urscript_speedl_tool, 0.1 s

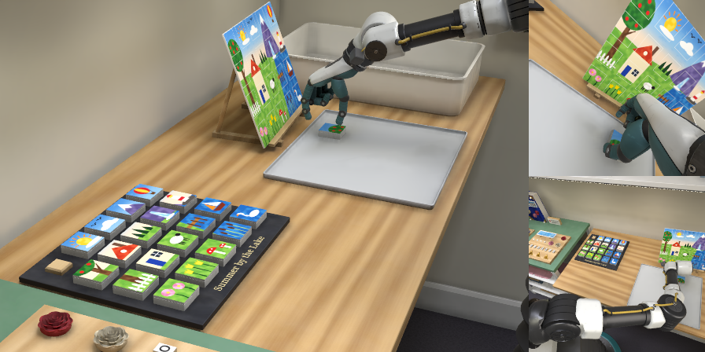R 148 626 1680, 0 100 0, -93 0 36, 36, tips 15 12 124, 15 82 125, 6 43 74, -10 40 66, -21 39 59. Base. Camera 686, 1 42 91, 100 -3 0

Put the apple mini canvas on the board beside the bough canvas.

speedl(in_tool([-0.121, -0.020, 0.055, 0.00, 0.00, 0.00]), a=5)
rq_move(159)
set_thumb([0.000, 0.000, 0.000])
set_index([0.000, 0.000, 0.000])
set_middle([0.000, 0.000, 0.000])
set_ring([0.000, 0.000, 0.000])
set_little([0.000, 0.000, 0.000])
set_base([0.000, 0.000, 0.00])
